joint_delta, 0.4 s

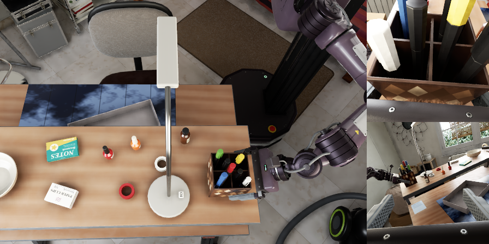R joints 26 35 3 144 -65 6 -81, 368 -10 1172, 27 96 -7, 93 -28 -23, 110. L joints 105 130 -91 95 -53 20 -117, 335 682 995, 82 3 -58, 4 -100 0, 110. Torso joints 660. Camera 506 902 1800, -3 -43 -90, -100 -2 4

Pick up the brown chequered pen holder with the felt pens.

L500500500501500499501460
